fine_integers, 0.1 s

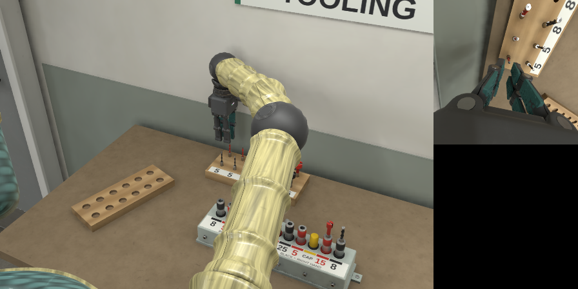R 1017 -323 105, -1 0 -100, -86 52 0, 16. Base. Camera -268 -241 942, 83 -4 -56, -5 -100 -2
101728,-32264,10517,15408,-27303,-14,1586,0,0,0

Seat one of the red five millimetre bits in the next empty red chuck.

101579,-32223,9861,15408,-27304,-16,1587,-1,2,-3
